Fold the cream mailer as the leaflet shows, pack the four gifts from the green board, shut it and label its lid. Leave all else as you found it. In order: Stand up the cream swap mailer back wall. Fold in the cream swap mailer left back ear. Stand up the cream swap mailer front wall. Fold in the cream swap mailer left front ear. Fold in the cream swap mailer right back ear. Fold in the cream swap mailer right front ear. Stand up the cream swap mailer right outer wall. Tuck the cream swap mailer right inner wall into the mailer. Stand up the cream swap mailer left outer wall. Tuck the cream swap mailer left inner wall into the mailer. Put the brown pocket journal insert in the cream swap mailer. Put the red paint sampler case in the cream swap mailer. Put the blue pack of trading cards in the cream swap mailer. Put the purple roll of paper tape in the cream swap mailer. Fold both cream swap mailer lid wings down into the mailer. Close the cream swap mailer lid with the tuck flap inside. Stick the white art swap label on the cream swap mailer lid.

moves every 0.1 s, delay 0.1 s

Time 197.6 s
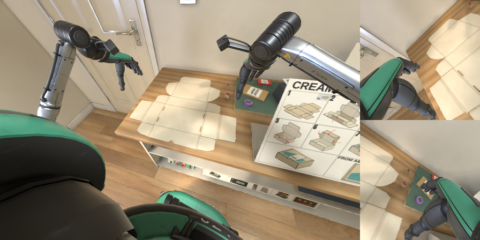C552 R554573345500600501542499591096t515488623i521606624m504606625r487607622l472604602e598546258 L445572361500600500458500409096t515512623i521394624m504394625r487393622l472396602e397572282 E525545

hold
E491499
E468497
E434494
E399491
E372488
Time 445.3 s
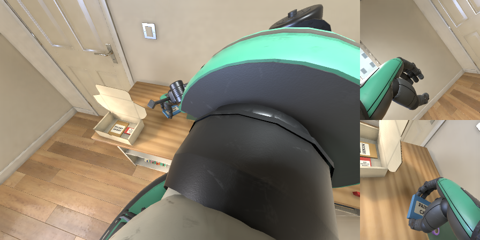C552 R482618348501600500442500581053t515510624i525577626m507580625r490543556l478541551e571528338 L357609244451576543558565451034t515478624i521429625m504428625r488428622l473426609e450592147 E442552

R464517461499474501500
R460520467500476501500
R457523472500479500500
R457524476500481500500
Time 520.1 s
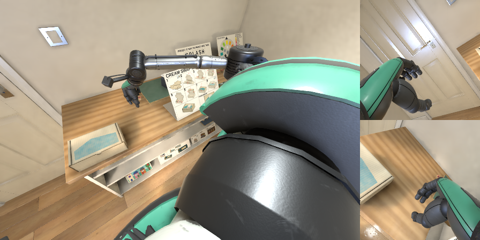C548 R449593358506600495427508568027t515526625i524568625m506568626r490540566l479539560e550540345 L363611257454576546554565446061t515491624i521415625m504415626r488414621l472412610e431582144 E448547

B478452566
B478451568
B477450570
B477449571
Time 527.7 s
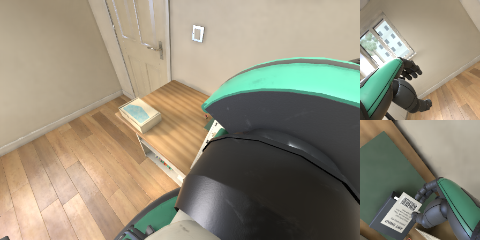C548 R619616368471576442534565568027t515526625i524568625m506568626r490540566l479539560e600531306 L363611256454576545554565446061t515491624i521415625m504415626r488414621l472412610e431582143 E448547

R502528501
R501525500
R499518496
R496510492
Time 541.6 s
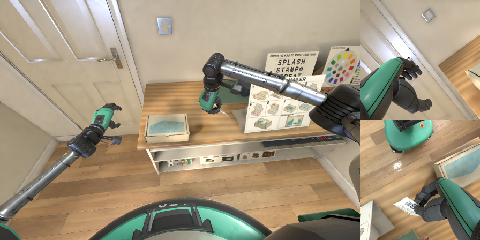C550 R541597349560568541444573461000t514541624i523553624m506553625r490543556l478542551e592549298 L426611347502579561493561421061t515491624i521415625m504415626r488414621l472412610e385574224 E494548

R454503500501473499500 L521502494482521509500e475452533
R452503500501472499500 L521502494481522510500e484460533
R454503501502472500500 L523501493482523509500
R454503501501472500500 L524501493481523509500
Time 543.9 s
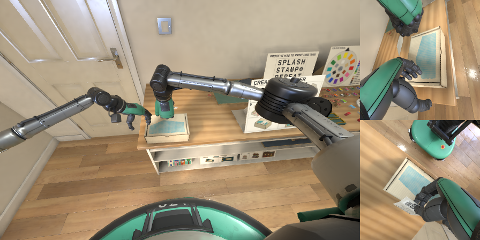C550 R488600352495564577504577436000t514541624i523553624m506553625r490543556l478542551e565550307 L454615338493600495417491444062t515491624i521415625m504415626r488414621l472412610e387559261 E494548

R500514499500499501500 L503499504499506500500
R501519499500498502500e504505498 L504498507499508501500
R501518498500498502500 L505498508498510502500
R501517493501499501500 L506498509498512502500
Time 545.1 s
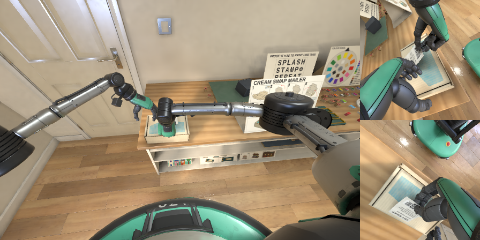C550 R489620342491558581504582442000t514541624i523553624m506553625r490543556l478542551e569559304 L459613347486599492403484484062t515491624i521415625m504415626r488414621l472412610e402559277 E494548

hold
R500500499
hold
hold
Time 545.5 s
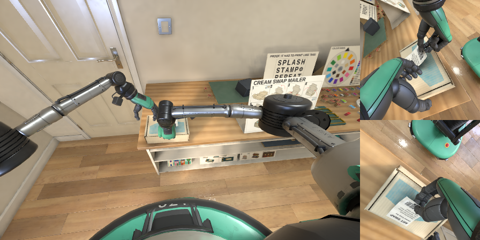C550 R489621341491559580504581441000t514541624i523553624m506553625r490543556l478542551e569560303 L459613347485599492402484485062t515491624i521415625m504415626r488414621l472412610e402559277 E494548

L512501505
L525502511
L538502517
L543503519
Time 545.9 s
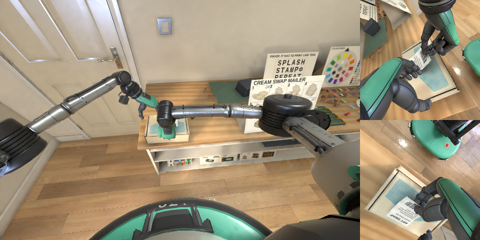C550 R489621341491559580504581441000t514541624i523553624m506553625r490543556l478542551e569560303 L470614352485599492402484485062t515491624i521415625m504415626r488414621l472412610e409560282 E494548

L539509517
L528515512
L514521506
L505524502
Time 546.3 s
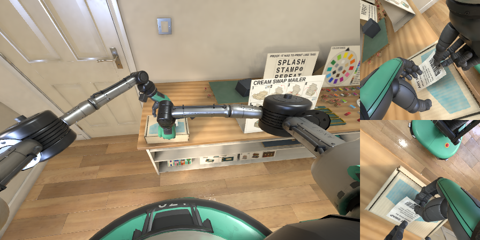C550 R489621341491559580504581441000t514541624i523553624m506553625r490543556l478542551e569559303 L480621356485599492402484484062t515491624i521415625m504415626r488414621l472412610e421562288 E494548

L500522500e504505500
L499516499
L500508500
hold
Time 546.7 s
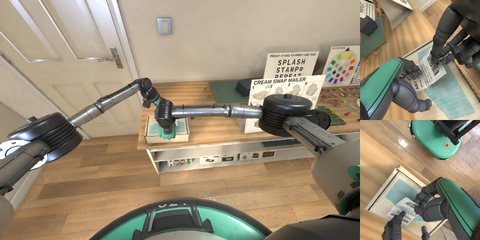C550 R489621341491559580504581441000t514541624i523553624m506553625r490543556l478542551e569559303 L480625357486599492402485484061t515491624i521415625m504416625r488414621l472412610e423563288 E494548

Lm500499500
hold
hold
L499504499m500498500
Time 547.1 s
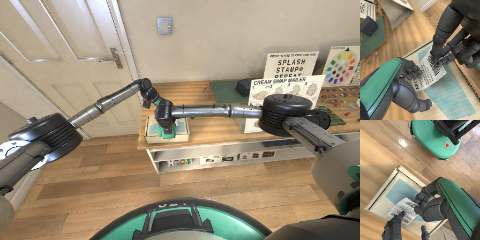C550 R489621341491559580504581441000t514541624i523553624m506553625r490543556l478542551e569559303 L480625357486599493402485484061t515491624i521416625m504416625r488414621l472412610e423563288 E494548

Li500498500
hold
hold
L499504499m500498500
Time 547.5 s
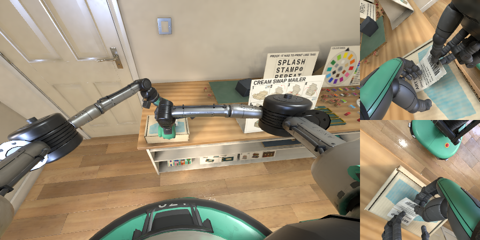C550 R489621341491559580504581441000t514541624i523553624m506553625r490543556l478542551e569559304 L480626357487599493402486484061t515491624i521415625m504415625r488414621l472412610e423563287 E494548

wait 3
Rt500504499i500499500m500497499 Li501498501m499498501
Rt500499500i500499500m500499500 L499505499
Ri500501500m500501500
Rt500498500i500502500m500502500
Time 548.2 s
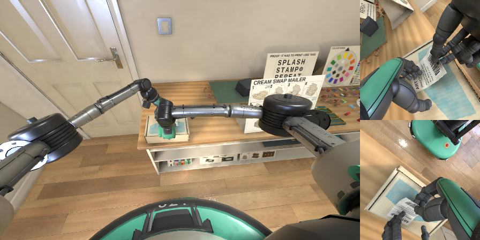C550 R489621341491559580504581441000t514540624i524553625m507553625r490543556l478542551e569559304 L480626357487599493402486484061t515491624i521415626m504415625r488414621l472412610e423563288 E494548

Rt500498500i500503500m500503500 L499504498
Rt500497500i500503500m500503500 Lm500498501
Rt500491500i500509500m500510499r500498504l501498502 L500505499
Rt500490500i500510500m500513499r500499503l500499503 Li501497499
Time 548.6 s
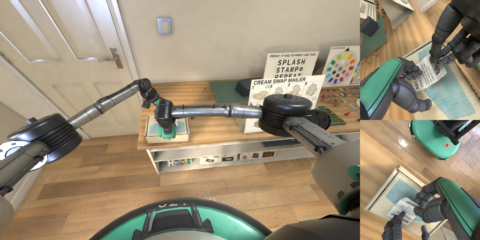C550 R489621341491559580504581441004t514538624i524557625m507557626r490543556l478542551e569559303 L480626357487599493402486484061t515491624i521415626m504415625r488414621l472412610e423563287 E494548

Ri500509500m499513498r500498507l501498506
Rt501495500i500505500m499508499r500500504l500500504 L499504498
Ri500503500m500500501r500500504 Lm500497501
Ri500502500m500496501r500500502l500500502 Li500499500
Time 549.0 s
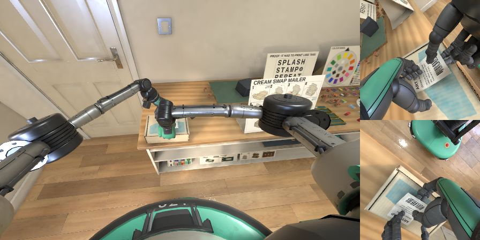C550 R489621341491559580504581441026t515528624i524568625m506571624r490542562l478540557e569559303 L480626357487599493402486484062t515491624i522413625m504415625r488414621l472412610e423563287 E494548

Rr500500502 L499505499
Li500501500m500496501
Ri500498500r500500502l500500501
Rr500499501
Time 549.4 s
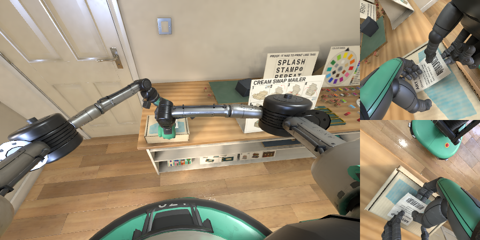C550 R489621341491559580504581441025t515527624i524569625m506567625r490542564l478540558e569559304 L480626357487599493402486484062t515491624i522413625m504416625r488414621l472412610e423563288 E494548

R500500497
R501499490i500499500m501499500r500499501l501499501 L498504498i499502500
R505497485 Li499502501m500495501
R512493484
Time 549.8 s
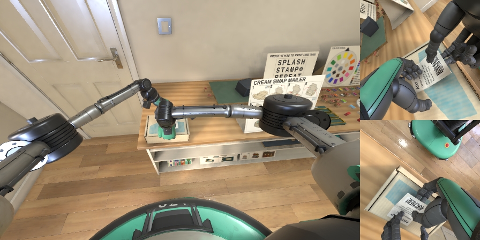C550 R490621338491559580504581441024t515527624i524567625m507566626r490540566l479539559e570560303 L480626356487599493402486484061t515491624i521415625m505415625r488414621l472412610e423563287 E494548

R524489489
R538484496
R543483500m499500500
R539484501 L500505500
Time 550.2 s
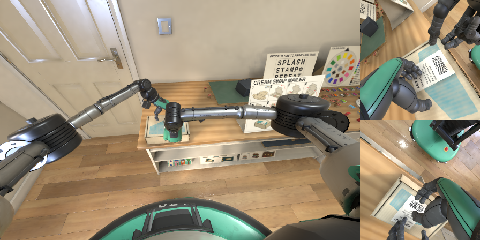C550 R503615335490559581504581442024t515527624i524567625m507566625r490540566l479539560e584556300 L480626357487599493402486484061t515491624i521415626m504415625r488414621l472412610e423563287 E494548

R526489501 Lm499495502
R512495501 Li500499499
hold
hold
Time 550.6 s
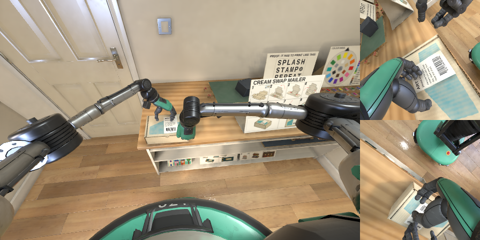C550 R509612335490559580504581442024t515527624i524567625m506566625r490540566l479539560e590554298 L480626357487599493402486484061t515491624i521415625m504416625r488414621l472412610e423563288 E494548

Lm499493502
hold
hold
R500500502 L498505500
Lm499492502
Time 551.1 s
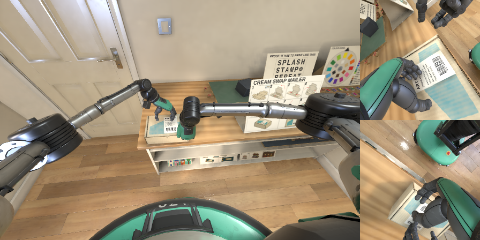C550 R510612336491559580504581441024t515527624i524567625m506566625r490540566l479539560e590554298 L480626357487599493402486484061t515491624i521414625m504416625r488414621l472412610e423563288 E494548

hold
hold
L499504497
L500504490
L501504484m499492501
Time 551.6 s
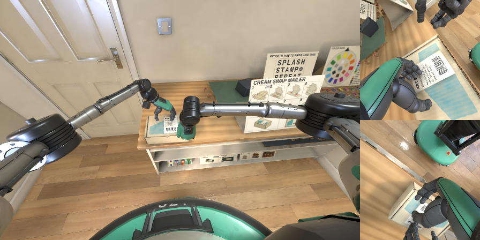C550 R509612336491559580504581441024t515527624i524567625m506566625r490540566l479539560e590554298 L480625355487599493402486484062t515491624i521414625m503414626r488414621l472412610e421564287 E494548

L501504480
L501503480
L501503480m501497501
L501503480498500501500m502499501
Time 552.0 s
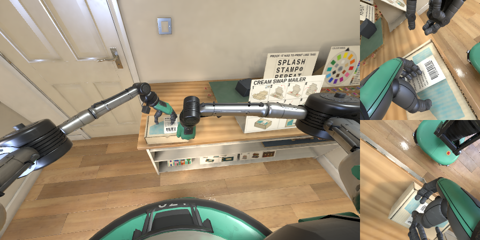C550 R509612336491559580504581441024t515527624i524567625m506566625r490540566l479539560e590554298 L481625347486599494402485484064t515491624i521414625m502409626r488414621l472412610e415565283 E494548

L501503480
L501503481m502501500
L500503481498500501500m502502500
L501503481m502503500
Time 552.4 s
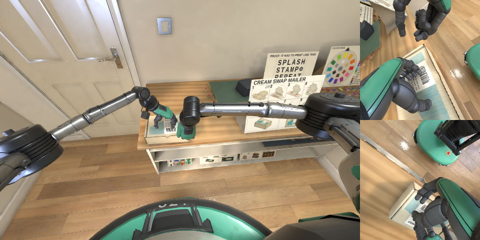C550 R509612335491559580504581441024t515527624i524567625m506566625r490540566l479539560e590554298 L482626340486599492402485484063t515491624i521414625m504412626r488414621l472412610e411566280 E494548

L501502482
L501502485m501502500
hold
L499502500499499501500m500501500
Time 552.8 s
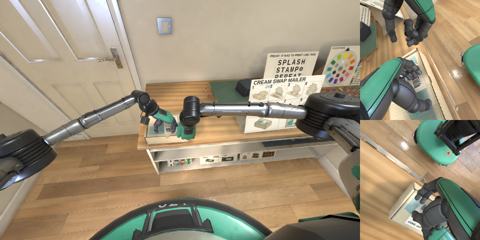C550 R509612335491559580504581441024t515527624i524567625m506566625r490540566l479539560e590554298 L482626336486599492402485484062t515491624i521414625m505414625r488414621l472412610e408567278 E494548

L499501509499496501500
L499501515499494501500
L499502518500493500500
L498502518500492500500
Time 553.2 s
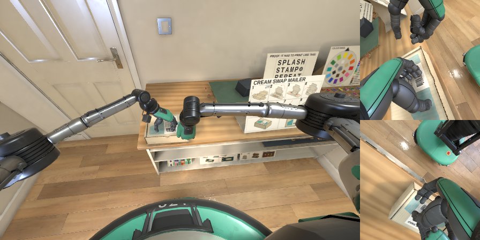C550 R509612336491559580504581441024t515527624i524567625m506566625r490540566l479539560e590554298 L482626341487599490404485476061t515491624i521414625m505417625r488414621l472412610e411567280 E494548

L498502518500492501500m499497501
L498501518500492501500m498497501
L499502518500492501500m498496501
L499502518500492501500m498495501
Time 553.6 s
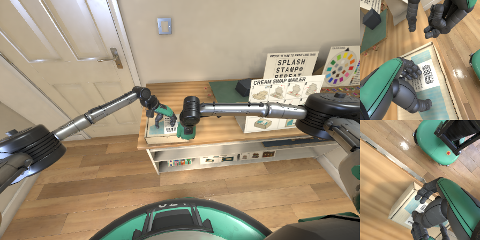C550 R509612336491559580504581441024t515527624i524567625m506566625r490540566l479539560e590554298 L482626347488599489407485467061t515492624i521414625m504417625r488414621l472412610e414567282 E494548

L498502518500493501500
L498502518500493501500m498494502
L498502517500493501500
L499503513500494501500m499493502
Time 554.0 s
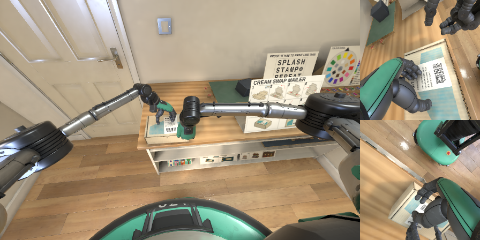C550 R509612336491559580504581441024t515527624i524567625m506566625r490540566l479539560e590554298 L482626355489599488411485458061t515492624i521414625m504417625r488414621l472412610e418566284 E494548

L498503508
L498503503
Lm499492501
hold
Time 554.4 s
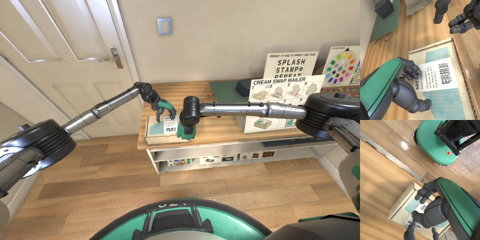C550 R509612336491559580504581441024t515527624i524567625m506566625r490540566l479539560e590554298 L482625356489599488411485456061t515492624i521414625m504416625r488414621l472412610e418566285 E494548

Lm499492501
Lm499492501
R501500501t500496500i500503500m500504500 L499501501
R504499501t500490500i500509500m500510500 L499487501m499491501
R508496500t500485500i500514500m500515500 L496473498500498500500m499492501
R512494500t500483500i500517500m500517500 L482468488502493498500m500500501
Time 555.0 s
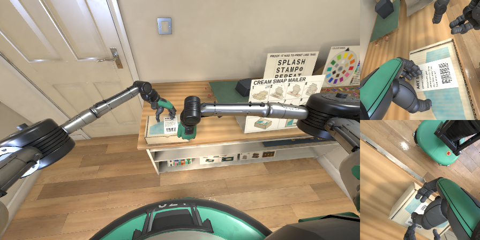C550 R512611335491559580504581441046t515517624i524577625m506578625r490540566l479539560e591553297 L481619355489599488412485455065t515492624i521414625m503408626r488414621l472412610e416564284 E494548

R514492499t500485500i500515500m500514500 L465476474504487497500m501506499
R516491498 L454483465505483496500m501507499
R518489497 L451486462506482495500
R520490498 L451488463506482495500e447486444
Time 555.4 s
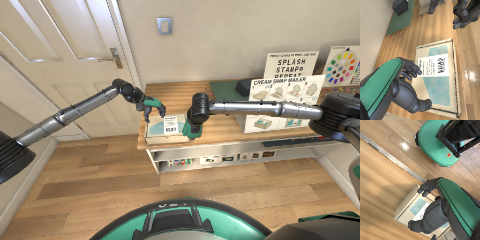C550 R518608335491559580504581441069t515505624i524589625m506589625r490540566l479539560e598551294 L466613344496600494422493437062t515492624i521414625m504414625r488414621l472412610e395563268 E494548

R520490499m500501500 L452489463506482495500
R519491500 L452489463505482495500
R516493500 L453490463505483495500
R512494499 L460491469505485496500
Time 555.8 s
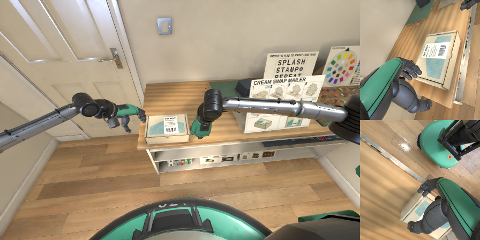C550 R525605335491559580504581441070t515504624i524589625m506589625r490540566l479539560e604548289 L444608328504600504442505418062t515492624i521414625m504415625r488414621l472412610e378553244 E494548

R508496499 L469493476504488497500
R505498500 L483496486
L493499495
L499500500499500500500
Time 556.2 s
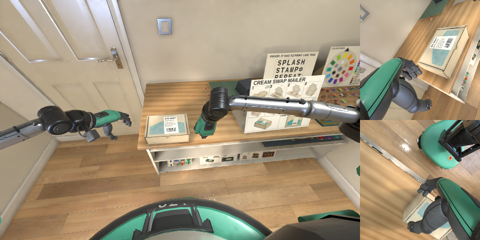C550 R527604335491559580504581441070t515504624i524589625m506589625r490540566l479539560e606547288 L438606323505600507449509414062t515492624i521414625m504415625r488414621l472412610e374545233 E494548

hold
hold
hold
R500499499
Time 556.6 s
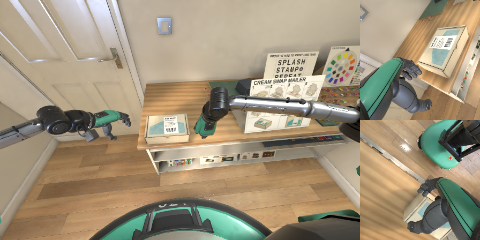C550 R527604335491559580504581441070t515504624i524589625m506589625r490540566l479539560e606547288 L438606323505600507449508414062t515492624i521414625m504415625r488414621l472412610e374545233 E494548

R500499499
R500499499
hold
hold
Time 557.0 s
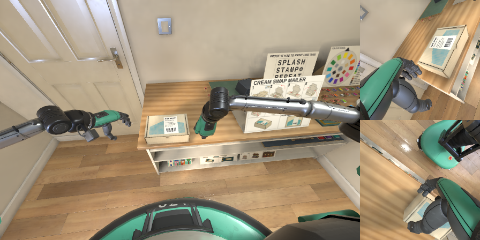C550 R527604334491559580504581441070t515504624i524589625m506589625r490540566l479539560e606547288 L438606323505600507449508414062t515492624i521414625m504415625r488414621l472412610e374545233 E494548

hold
hold
hold
hold
